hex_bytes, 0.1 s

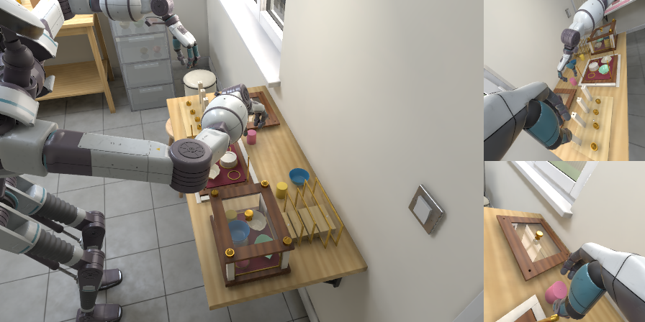R 51 987 1222, 0 100 0, 70 0 71, 56, tips 22 20 153, 34 96 154, 9 96 154. L -238 831 1486, 0 100 -1, -86 0 50, 17, tips 21 -39 154, 34 -76 155, 9 -76 155. Base. Camera 1067, 1 70 72, 100 -1 0

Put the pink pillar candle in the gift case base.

800804867800800800876800800800800800800800800800800800800800800800DA6800800800800800800800800800800800800
